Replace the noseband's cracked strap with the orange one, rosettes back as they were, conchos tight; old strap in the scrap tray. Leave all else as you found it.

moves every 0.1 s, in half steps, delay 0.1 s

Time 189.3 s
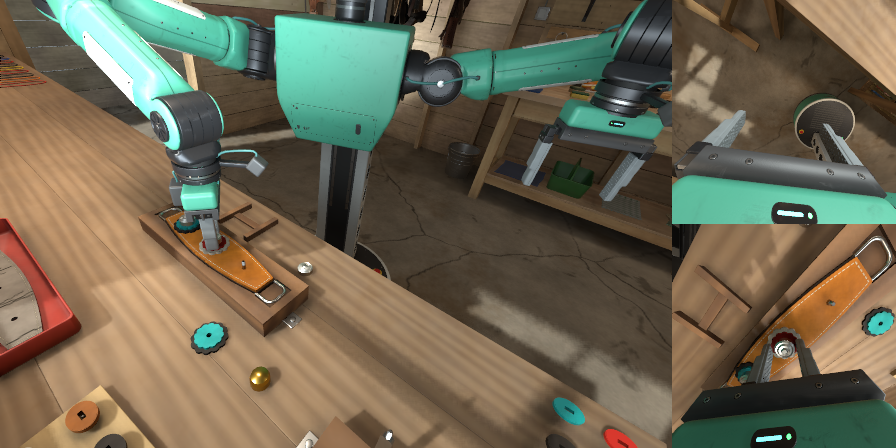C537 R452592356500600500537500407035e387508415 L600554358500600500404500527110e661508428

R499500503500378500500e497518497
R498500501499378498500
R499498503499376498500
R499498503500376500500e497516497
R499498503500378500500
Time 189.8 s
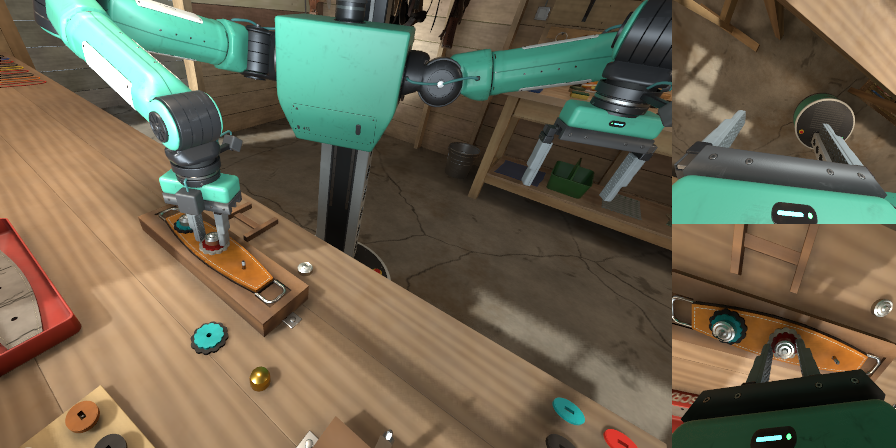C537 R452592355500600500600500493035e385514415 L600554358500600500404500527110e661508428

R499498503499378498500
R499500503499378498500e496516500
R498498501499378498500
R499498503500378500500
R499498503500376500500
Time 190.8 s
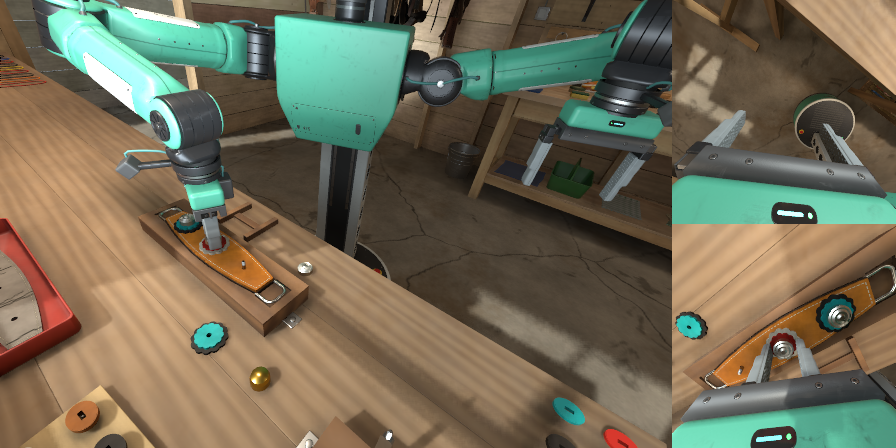C537 R452592356500600500443500582035e382521415 L600554358500600500404500527110e661508428

R499498503499378498500
R499498503499378498500
R499500503500378500500e501510497
R498498501500378500500
R498496501500386500465
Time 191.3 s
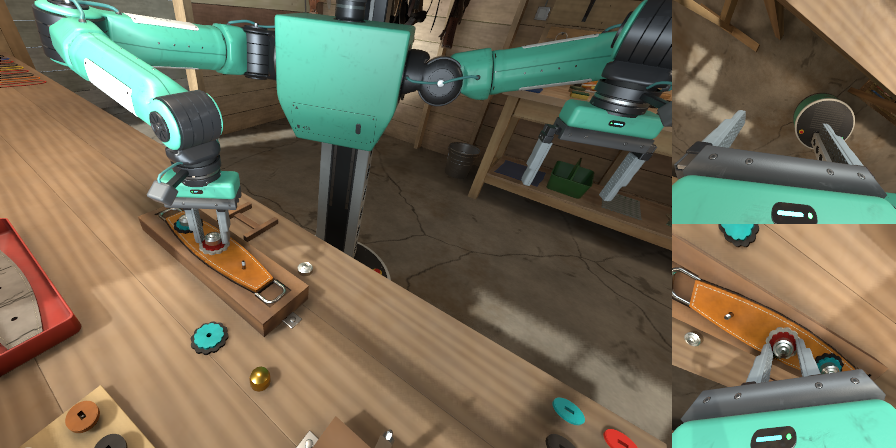C537 R452593356500600500404500474035e382524415 L600554358500600500404500527110e661508428

R499498503500426500500
hold
hold
R497500503500500500500
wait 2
R497500503500550500500e504492498
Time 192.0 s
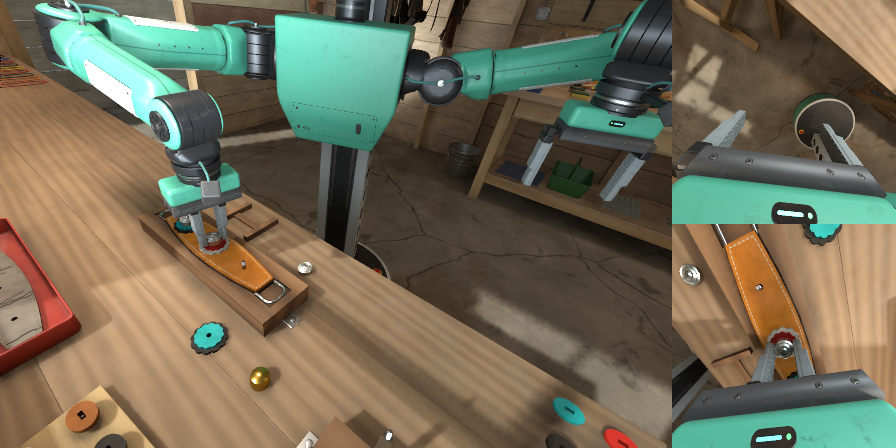C537 R452592355500600500424500435027e381525415 L600554358500600500404500527110e661508428

R499500503500600500500
R497500503500622500500
R497500503500624500500
R497500503501624502500e504488498
R496500502501624502500
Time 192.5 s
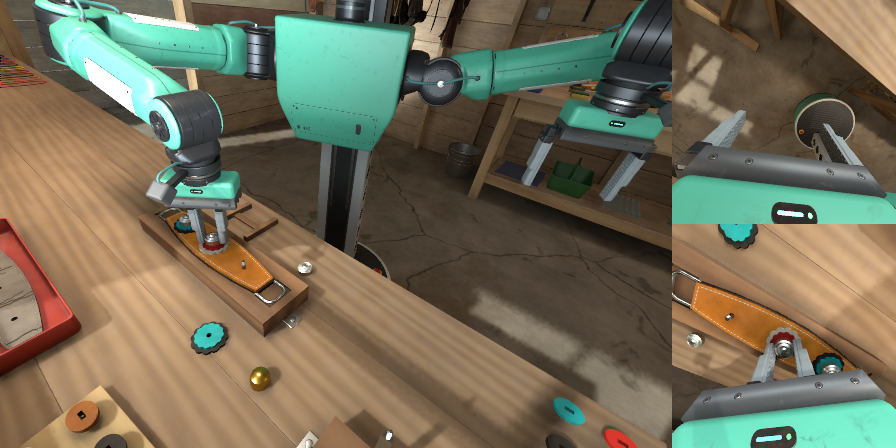C537 R452592355501600500400501509027e382524415 L600554358500600500404500527110e661508428

R496500502501624502500
R496500502501624502500e505488498
R497500503501624502500
R495500504501624502500
R495500504501624502500e507486497
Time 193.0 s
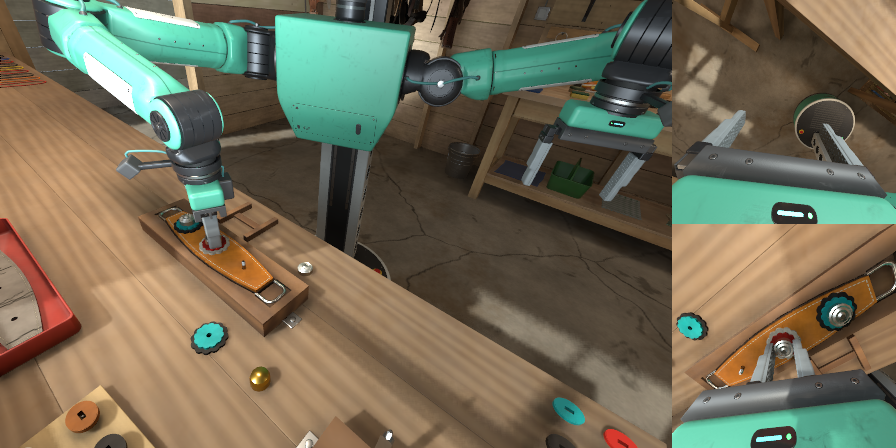C537 R452592355500600500464501593027e382521415 L600555358500600500404500527110e661508428

R495500504501624502500
R495500504501624502500
R495500504503624501500e507486497
R495500504503624501500
R495500504501624502500
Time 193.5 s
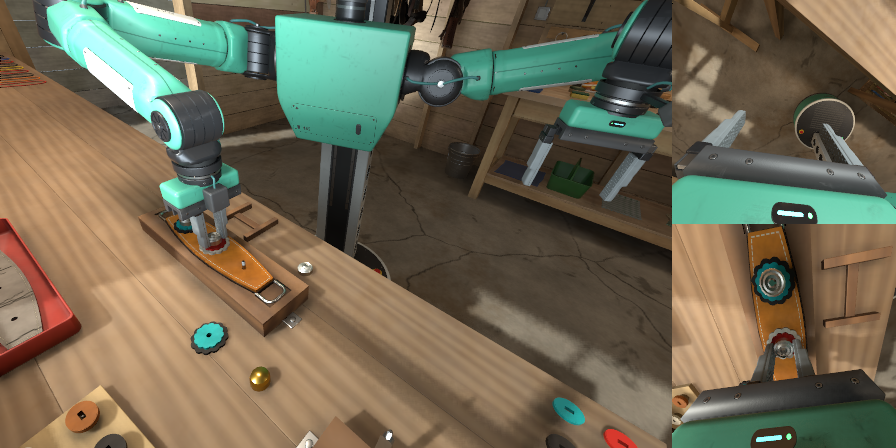C537 R452592355500600500569500573027e383517415 L600554358500600500404500527110e661508428

R495500504501624502500e506484499
R495500504501624502500
R495500504501624502500
R495500504501624502500e508482499
R495500504501624502500
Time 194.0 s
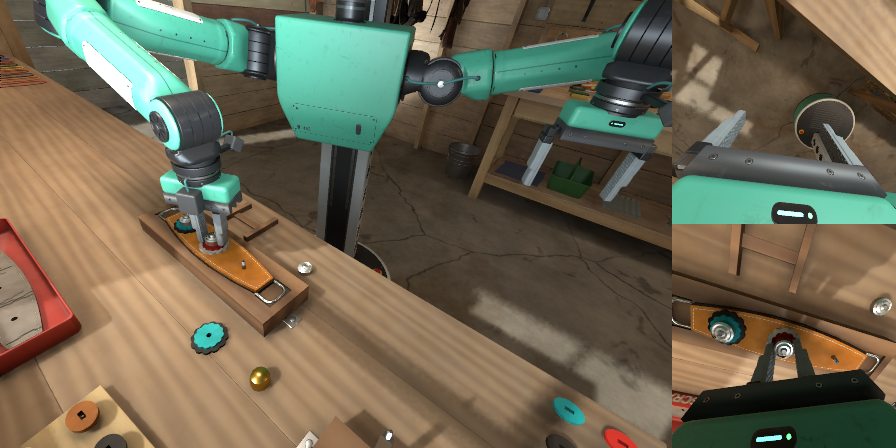C537 R452592355500600500595500470027e385513415 L600555358500600500404500527110e661508428

R497500503501624502500
R497500503501624502500e514478496
R497500503501624502500
R497500503503624501500
R497500503503616501510e514478498
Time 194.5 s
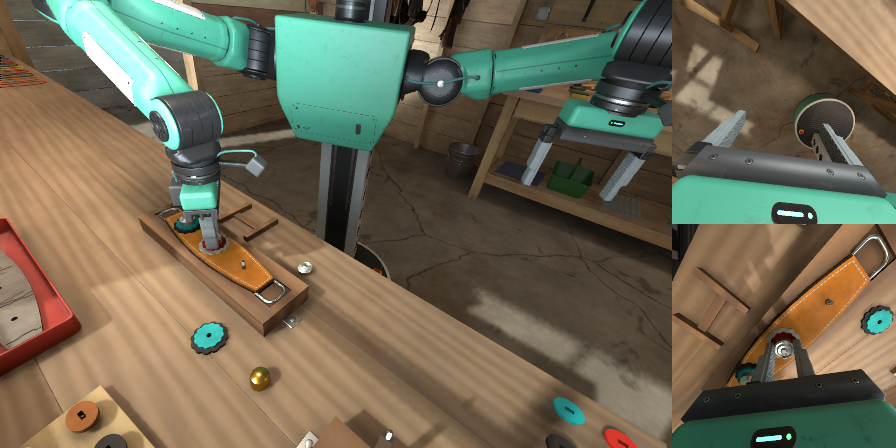C537 R452592355500600499514499401027e387507415 L600554358500600500404500527110e661508428

R497500503500574500508
R497500503500528500500
hold
hold
hold
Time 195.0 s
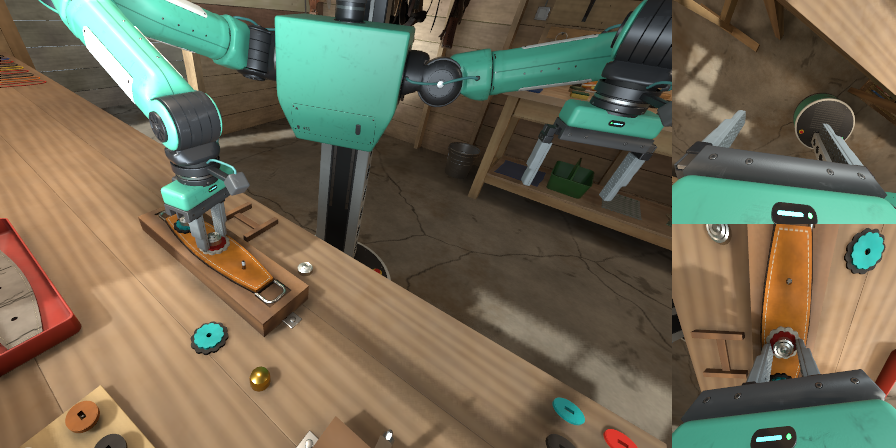C537 R451593355500600500459500409035e389504415 L599554358500600500404500527110e661508428

R499498503500500500500
R499498503500492500500
R499498503500450500500
R499498503500406500500
R497500503500382500500
R498498501500378500500e492522497
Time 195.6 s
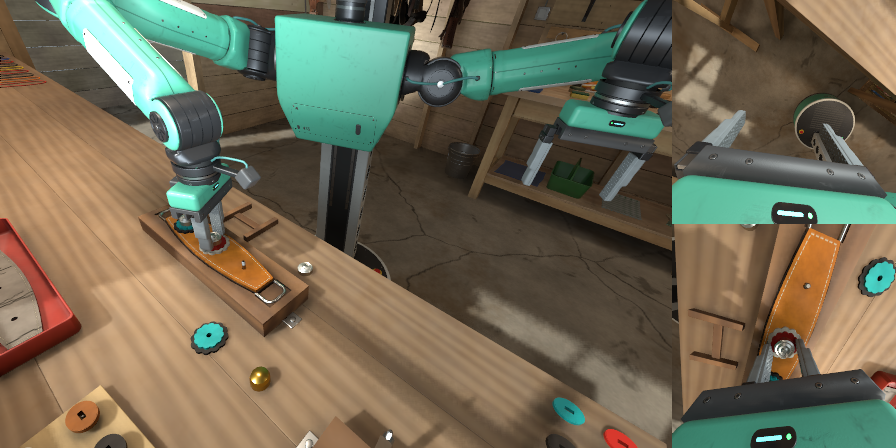C537 R452593356500600500493500400035e388507415 L600554358500600500404500527110e661508428

R499498503500378500500
R499498503499378498500
R499500503499378498500e495520498
R498498501499378498500
R499498503500376500500
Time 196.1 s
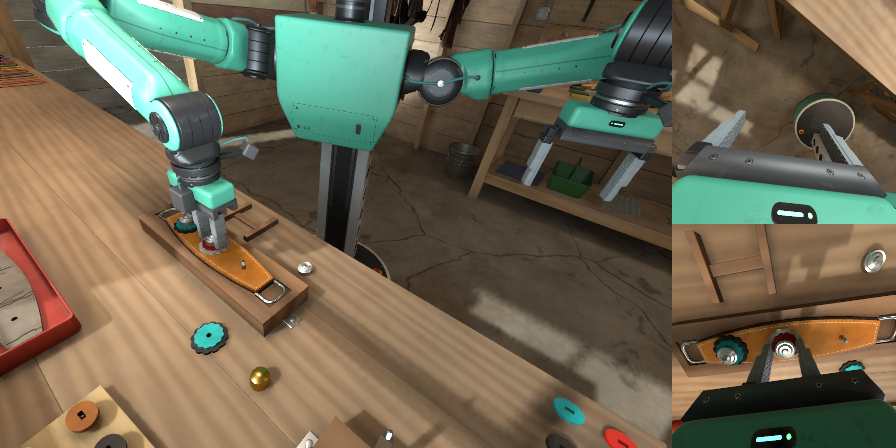C537 R451593355500600500587500450035e385512415 L600554358500600500404500527110e661508428

R499500503500378500500
R499498503499378498500e497514499
R499498503499378498500
R499498503499376498500
R499498503500378500500
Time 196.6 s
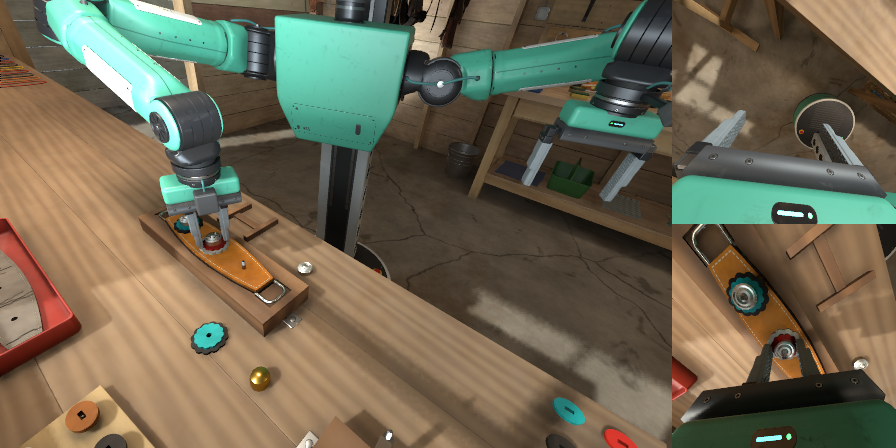C537 R452593355500600500582500557035e384516415 L600555358500600500404500527110e661508428

R499498503500378500500e497510499
R499498503499378498500
R499498503499376498500
R499500503500376500500
R499500503500378500500e501510497
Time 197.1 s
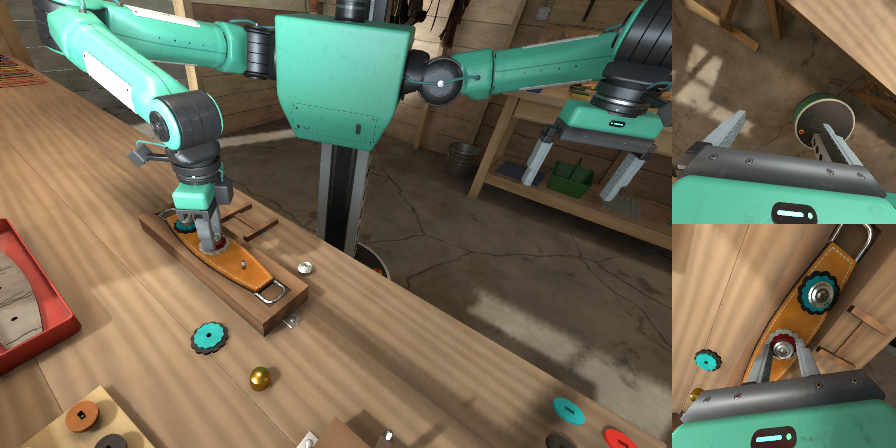C537 R452592356500600500473500596035e382521415 L600554358500600500404500527110e661508428

R499500503500378500500
R499496503499378498500
R499498503499378498500e499512498
R498498501500378500500
R499500503500376500500
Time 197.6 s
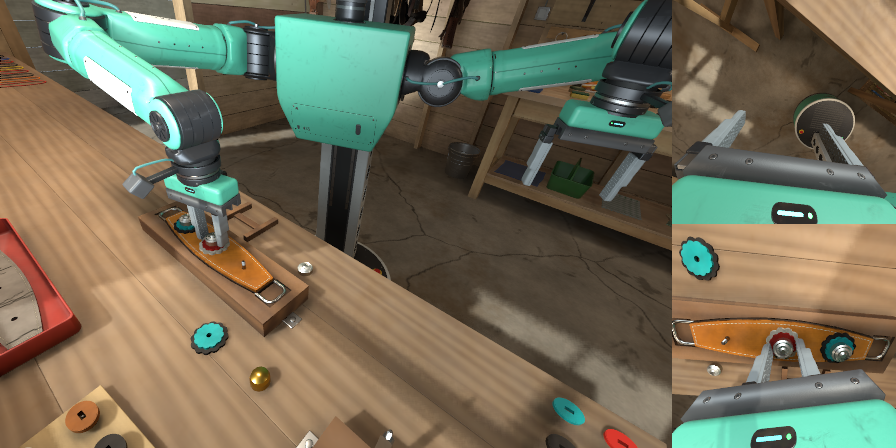C537 R452592356500600500404500529035e382523415 L600554358500600500404500527110e661508428

R499500503500376500500e501510497
R498498501499386498465
R498496501500428500500
R499498503500472500500
hold
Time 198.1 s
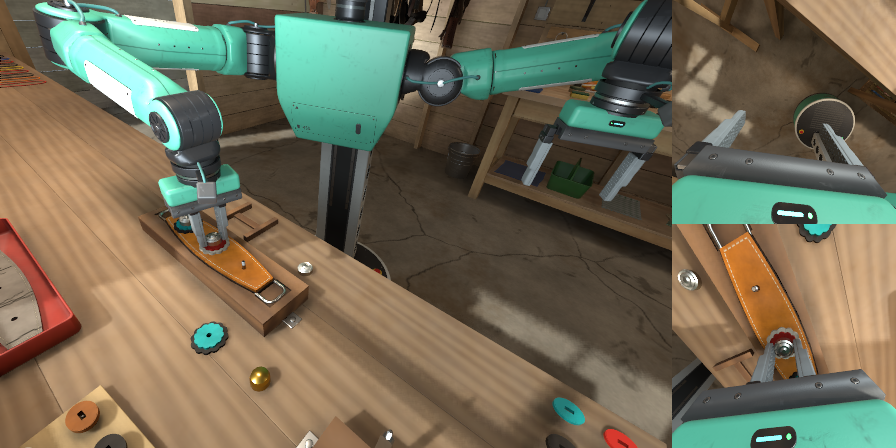C537 R452593355500600500424500435027e382525415 L600554358500600500404500527110e661508428

hold
hold
R499498503500550500500
R499498503500600500500e504490498
R499498503500622500500
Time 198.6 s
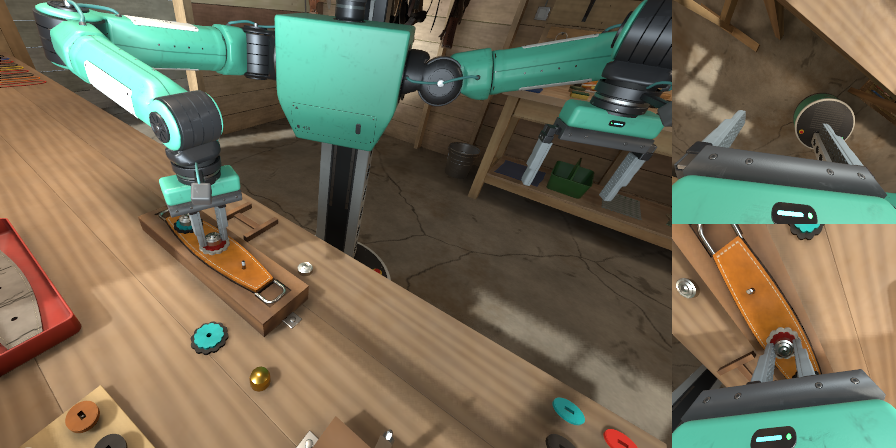C537 R452593355500600500411500455027e382525415 L600554358500600500404500527110e661508428

R496498502500622500500
R496498502501622502500
R496498502501624502500e505488498
R496498502499624503500
R496498502499624503500
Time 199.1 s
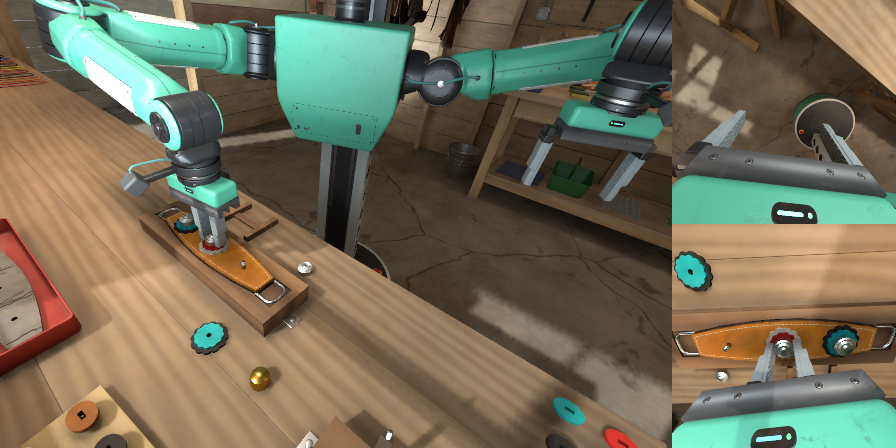C537 R452593355501600500421500561027e382523415 L600554358500600500404500527110e661508428

R496498502501622502500e505488498
R496498502500622500500
R495498504501624502500
R495498504501624502500e505486498
R495498504501622502500
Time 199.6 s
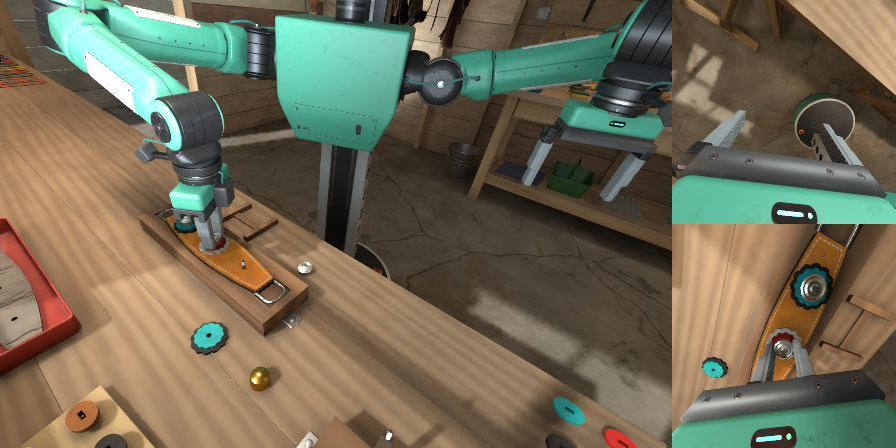C537 R452593355500600500531500595027e383519415 L600555358500600500404500527110e661508428

R495498504501622502500
R495498504501624502500e506482499
R495498504501624502500
R495498504501622502500
R496498506501622502500
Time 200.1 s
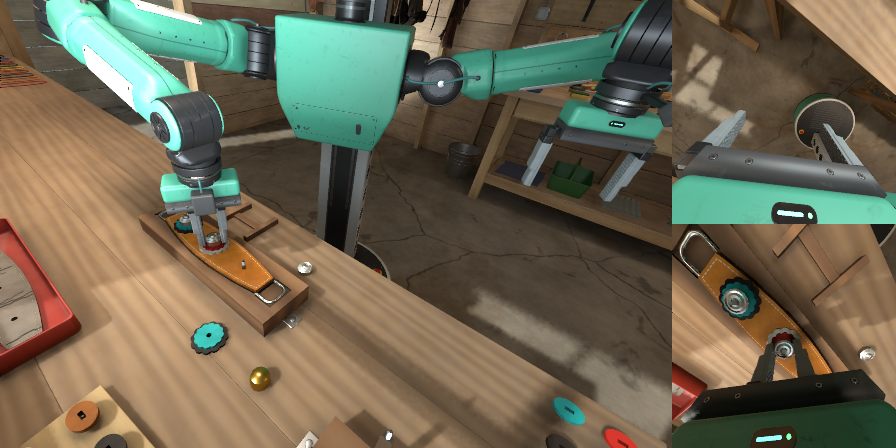C537 R452593355500600500597500524027e384516415 L600555358500600500404500527110e661508428

R496498506501622502500e508482499
R496498506501622502500
R496498506501622502500
R498498505501622502500e512480497
R498498505501624502500
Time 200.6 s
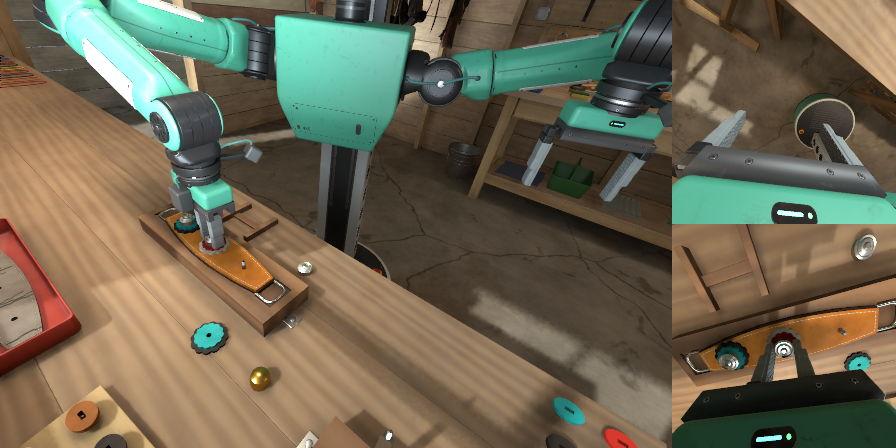C537 R452593355500600500555500417027e386510415 L600554358500600500404500527110e661508428

R498498505500624500500
R498498505500622500500e513476499
R497498503500614500510
R497498503500574500508
hold
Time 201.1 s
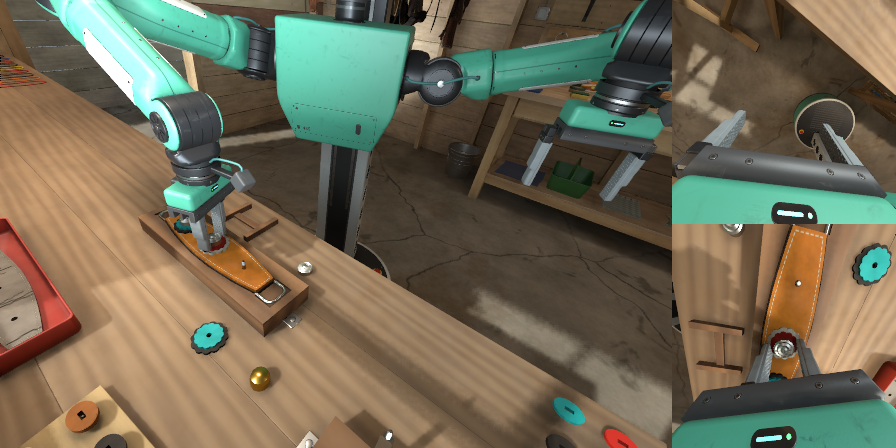C537 R452593355500600500464500407036e388505415 L600554358500600500404500527110e661508428

hold
hold
hold
R499498503500456500500
R499500503500412500500
R499500503500394500500
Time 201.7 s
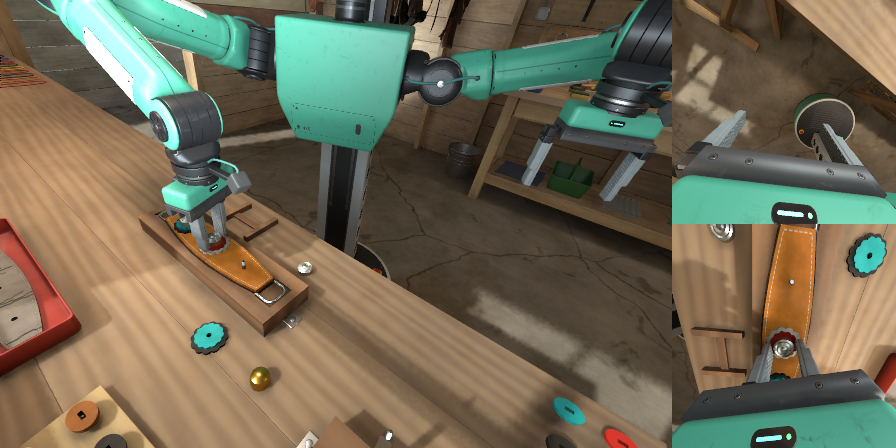C537 R452593355500600500470500404035e388505415 L600554358500600500404500527110e661508428

R499498503500394500500
R499498503500394500500e497516497
R499498503500394500500
R499498503500392500500
R499498503499392498500
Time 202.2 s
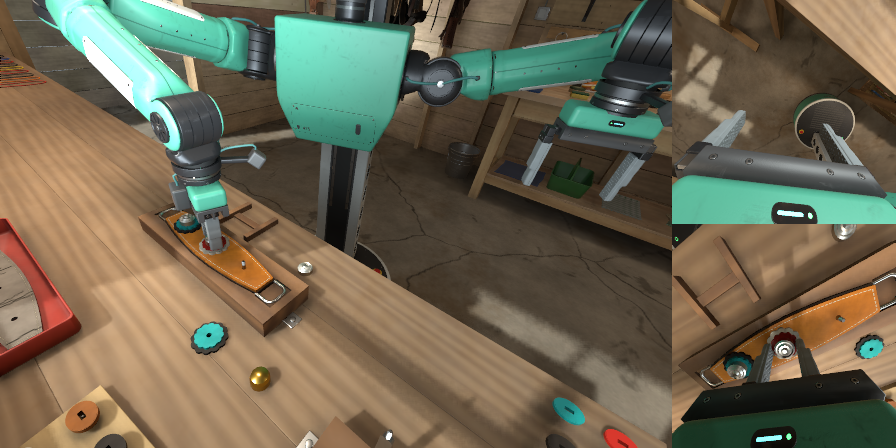C537 R452593355500600500562500422035e386510415 L600554358500600500404500527110e661508428

R498498501499392498500e497516497
R499500503500392500500
R499498503500392500500
R499498503500394500500
R499498503499394498500e497512499
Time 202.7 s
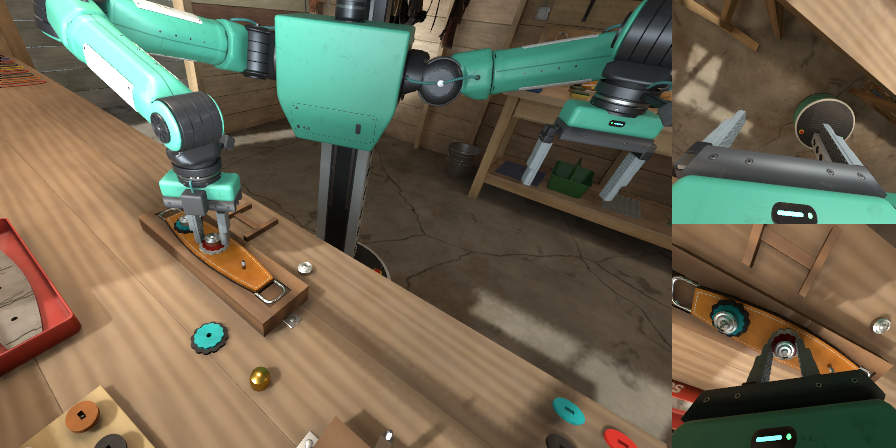C537 R452593355500600500598500519035e384516415 L600555358500600500404500527110e661508428

R499500503499392498500
R499498503499392498500
R499498503500392500500
R499498503500392500500e499510498
R499498503500400500500
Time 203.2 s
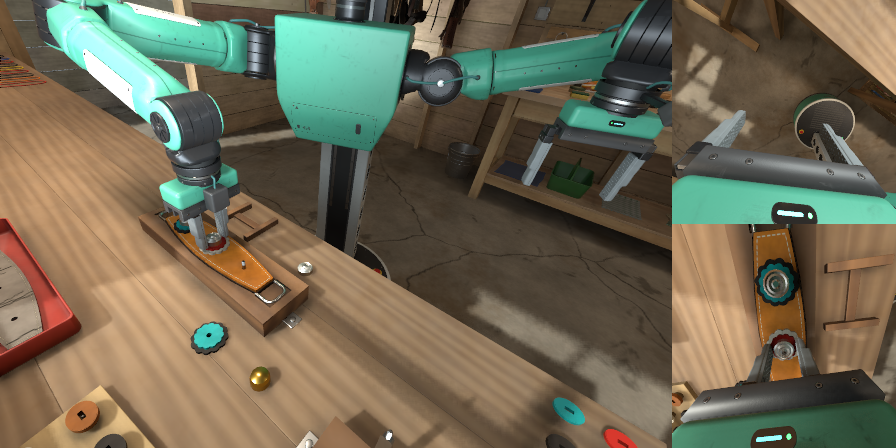C537 R452593356500600500548500588035e383519415 L600554358500600500404500527110e661508428

R499498503500438500500
R499500503500476500500
hold
R498498501500500500465
hold
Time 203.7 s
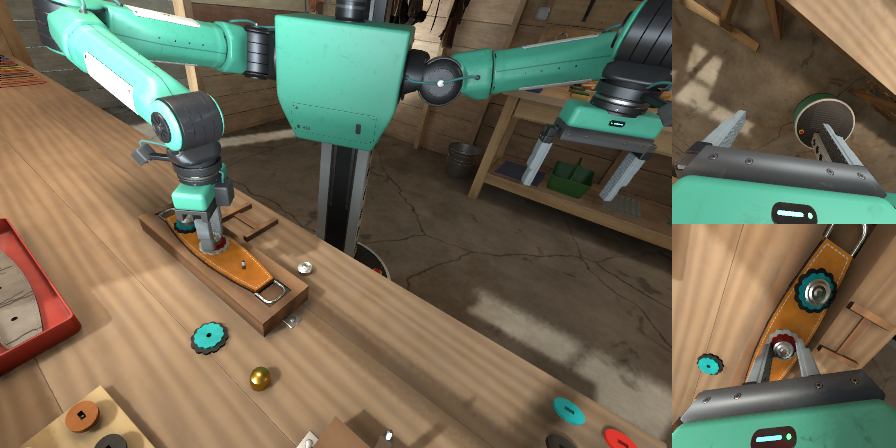C537 R452593356499600500501500600035e383520415 L600554358500600500404500527110e661508428

R499498503
hold
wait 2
R499498503500550500500
R499498503500600500500e505490498
R499498503500622500500
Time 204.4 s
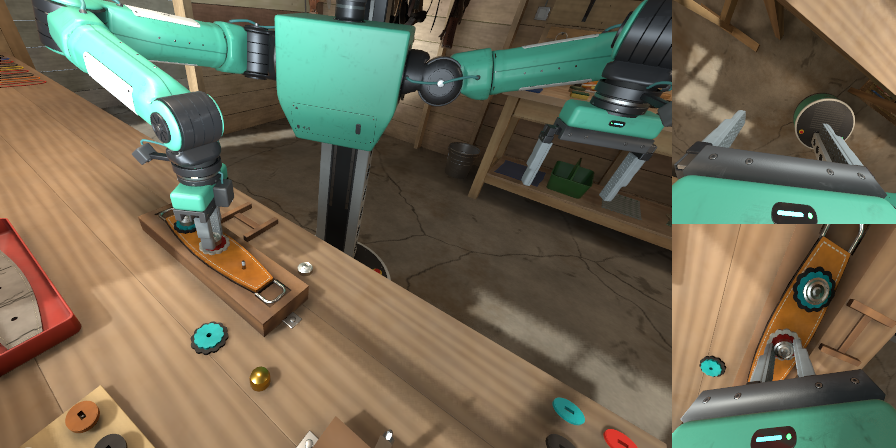C537 R452593355500600500525500597028e383519415 L600554358500600500404500527110e661508428

R499498503500622500500
R499498503500622500500e504486500
R499498503500624500500
R496498502501624502500
R496498502501622502500
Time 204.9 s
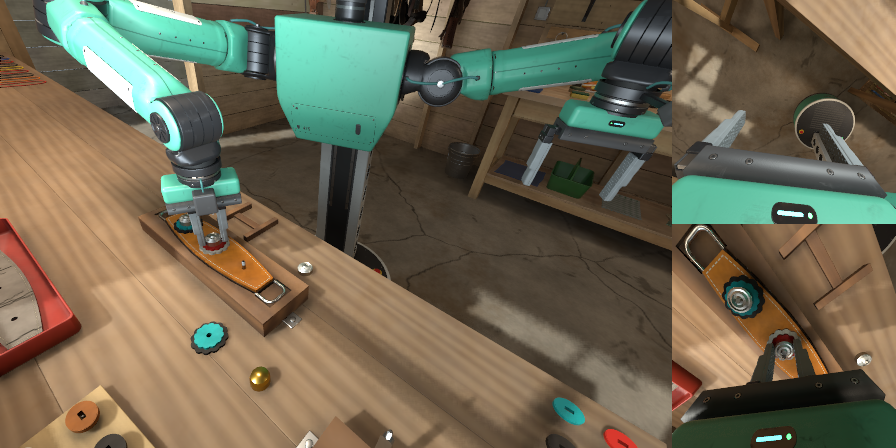C537 R452593356500600500595500530028e384516415 L600555358500600500404500527110e661508428

R496498502499622503500e508480499
R496498502499624503500
R496498502501624502500
R496498502501622502500e512478497
R495498502501624502500
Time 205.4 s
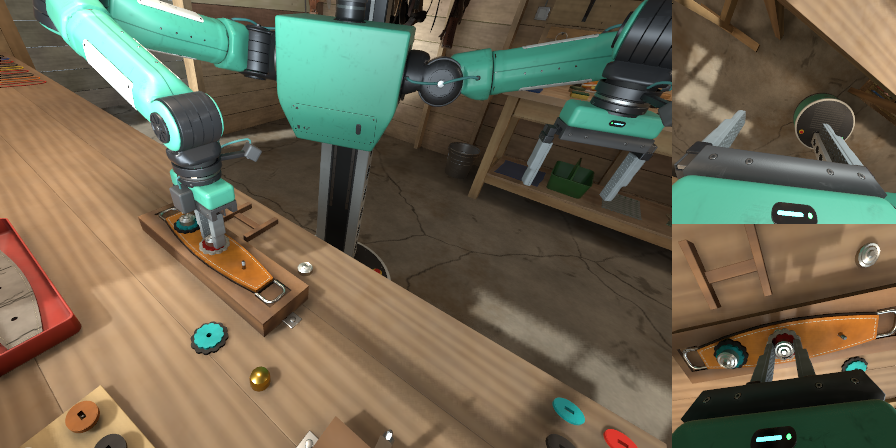C537 R452593355501600500560500420027e386510415 L600555358500600500404500527110e661508428

R495498504501616502500
R497498503501574502500
R497498503501530502500
hold
R497498503500502500500
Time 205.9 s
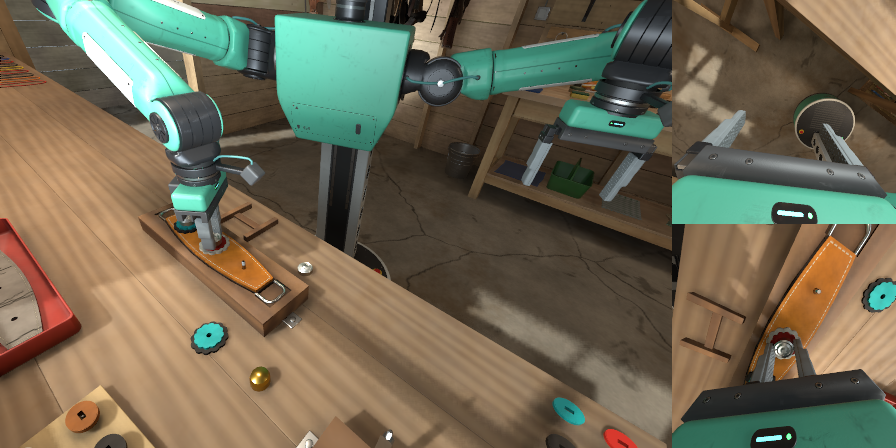C537 R452593355500600500499500400028e387508415 L600554358500600500404500527110e661508428

R497498503500502500512
hold
hold
hold
hold
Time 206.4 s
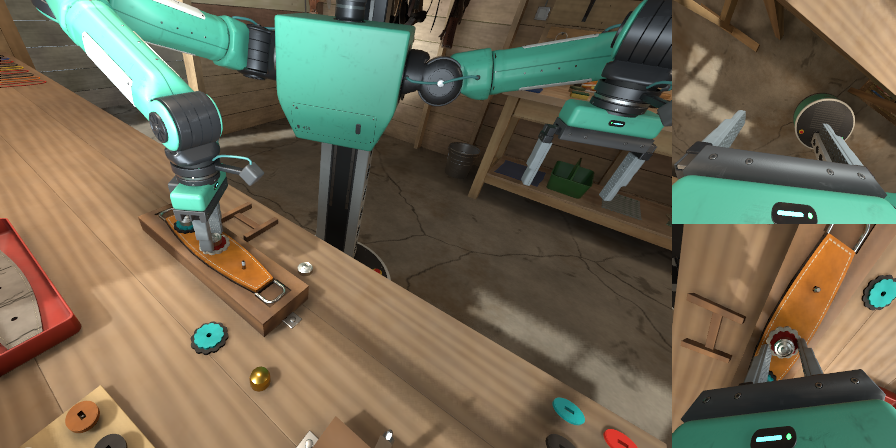C537 R451593355500600500498500400040e387508415 L600554358500600500404500527110e661508428

hold
R499492503
R499486503
R499478503
R501474502500496500523
R502478495500478500500
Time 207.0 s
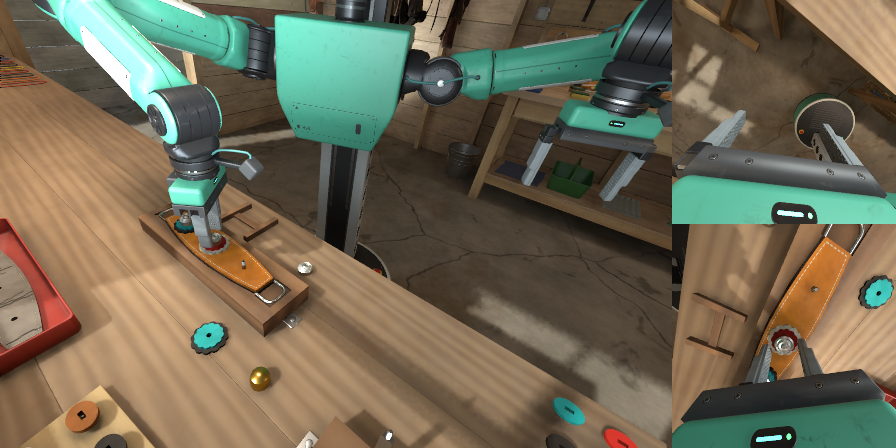C537 R452589355500600500499500400050e387506416 L600554358500600500404500527110e661508428

R503484488499454498500
R503488477499424498500
R505490467500402500500e515520480
R509494461500392500500e526520474
R514496452500390500500
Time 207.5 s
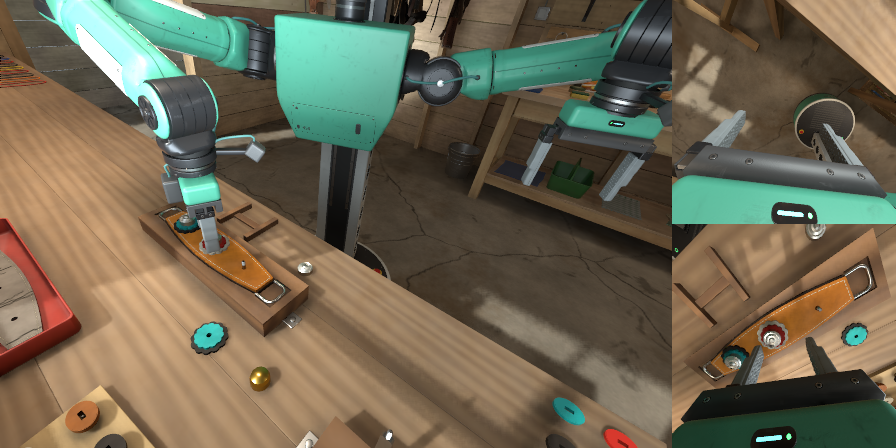C537 R453586349500600501556501417063e388509413 L599554358500600500404500527110e661508428

R512498447499390498500
R512496442499388498500
R512498442497388499500
R514500442497390499500
R514500442497390499500
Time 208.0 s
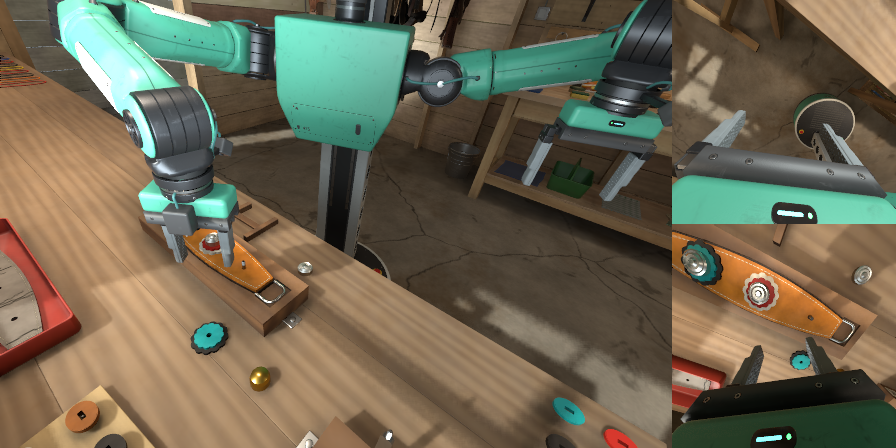C537 R456586334500600500600500504063e397516405 L600554358500600500404500527110e661508428

R514504443498388501500e550524469
R513510446498388501500e554526468
R511516451500390500500e550530474
R508524459499390498500
R506528469499390498500
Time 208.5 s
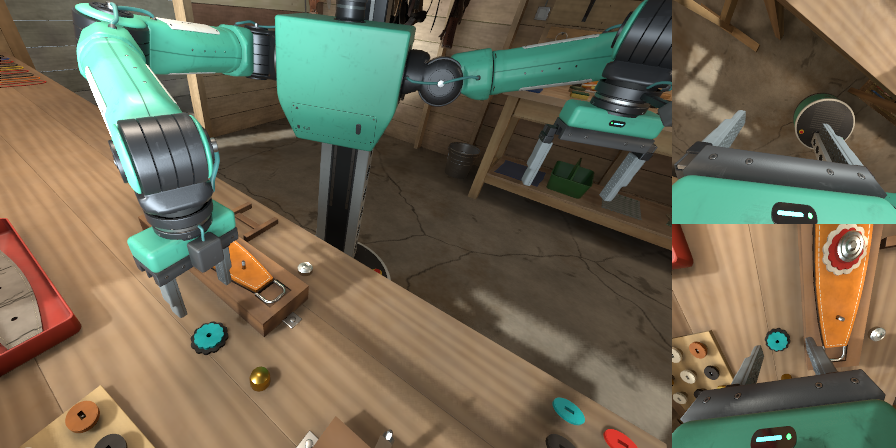C537 R460589319500600501549500587063e409523398 L600555358500600500404500527110e661508428

R505530481497388499500
R503528488497388499500
R500524496498390501500
R499520498500394500500
R501514502500412500500
